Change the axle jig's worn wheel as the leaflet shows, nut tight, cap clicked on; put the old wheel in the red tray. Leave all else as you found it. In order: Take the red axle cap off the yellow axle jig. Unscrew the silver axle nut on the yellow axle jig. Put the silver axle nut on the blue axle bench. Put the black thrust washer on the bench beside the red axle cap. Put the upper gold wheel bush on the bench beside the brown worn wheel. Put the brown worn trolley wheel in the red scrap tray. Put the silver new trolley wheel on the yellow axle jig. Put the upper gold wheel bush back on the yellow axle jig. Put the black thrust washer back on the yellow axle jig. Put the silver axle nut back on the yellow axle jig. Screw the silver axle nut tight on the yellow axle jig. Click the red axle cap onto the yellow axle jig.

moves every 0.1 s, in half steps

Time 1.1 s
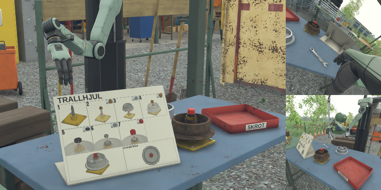C515 R410597705500600500545500411115t519487648i527625649m505626650r484626645e434577794

hold
R500494500
R500482500e500482500
R500466500e500464500
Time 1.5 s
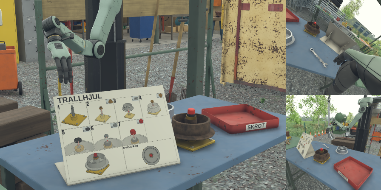C515 R410594704500600500545500410115t519487648i527625649m505626650r484626645e434575794

R500452500e500456500
R502448501e497456497
R500454500e499458497
R500460500e500460500
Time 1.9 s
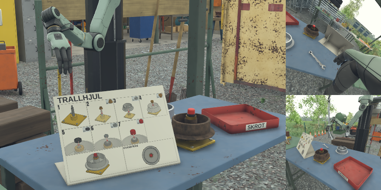C515 R410583705500600500545500411115t519487648i527625649m505626650r484626645e433566794

R500464500e501462503
R500472500e503464503
Re503478503
hold
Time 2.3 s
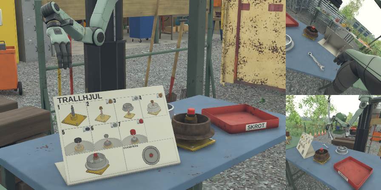C515 R410578705500600500545500411115t519487648i527625649m505626650r484626645e434558794

hold
hold
hold
hold
B505500499
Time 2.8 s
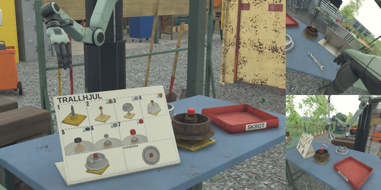C515 R410579704500600500545500411115t519487648i527625649m505626650r484626645e434559794

B513500496
B522500493
B531500491
B539500489
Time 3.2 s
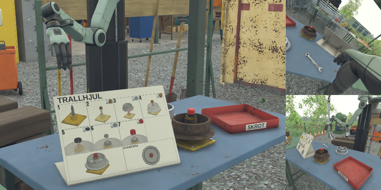C515 R411578698500600500543500410115t519487648i527625649m505626650r484626645e437559786

B545499486
B550499484
B555499484
B558499484
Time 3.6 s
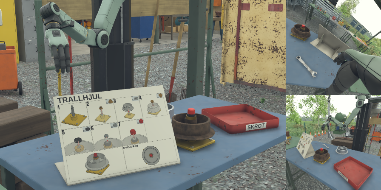C515 R413578680500600500539500408115t519487648i527625649m505626650r484626645e443559767

B560499483
B560499483
B558499483
B555499484
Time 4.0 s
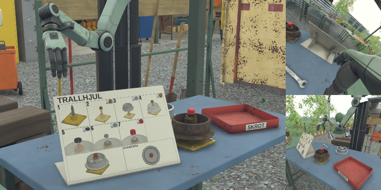C515 R415579658500600500534500406115t519487648i527625649m505626650r484626645e449559744

B551499485
B546499487
B539499489
B531500492
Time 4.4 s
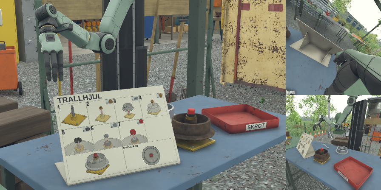C515 R415579641500600500530500404115t519487648i527625649m505626650r484626645e453559726

B523500495
B514500496
hold
hold
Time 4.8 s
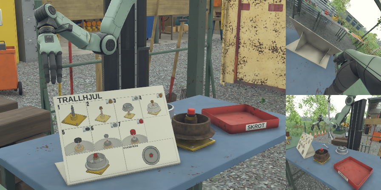C515 R416579635500600500529500404115t519487648i527625649m505626650r484626645e454559720

hold
E510502
E534508
E562514
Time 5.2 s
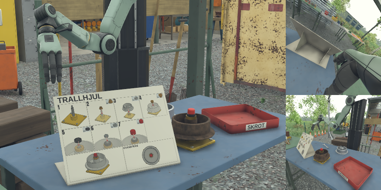C515 R416578636500600500529500404115t519487648i527625649m505626650r484626645e454559720

E579517
E575516
E550511
hold
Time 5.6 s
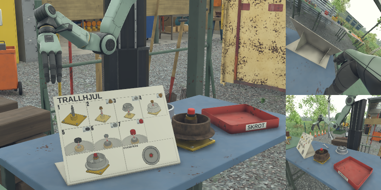C515 R416578636500600500529500404115t519487648i527625649m505626650r484626645e454559720

hold
hold
hold
hold
